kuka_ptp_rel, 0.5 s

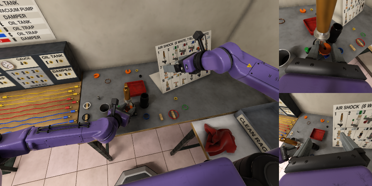R joints 86 89 105 131 65 57 7, 517 -266 288, 71 34 -62, 43 -91 0, 94. L joints 70 39 79 127 -12 63 60, 450 -33 94, 67 -53 -52, -62 -78 0, 41. Torso joints 763. Base. Camera 122 -16 651, 59 -13 -80, -22 -98 0

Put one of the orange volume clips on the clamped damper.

L: PTP_REL {A1 0.06, A2 -0.56, A3 1.35, A4 -3.63, A5 3.15, A6 -3.49, A7 -0.80}
L: GRIP(35.6)
